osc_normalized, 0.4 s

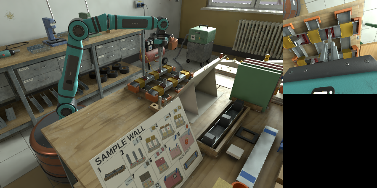R 646 483 201, -1 0 -100, 33 94 0, 7. Base. Camera 1058 -745 664, -36 76 -53, 91 41 -4

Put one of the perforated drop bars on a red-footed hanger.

[-0.004, 0.003, -0.148, 0.000, 0.000, 0.000, 1.00, 0.000, 0.000, 0.000]
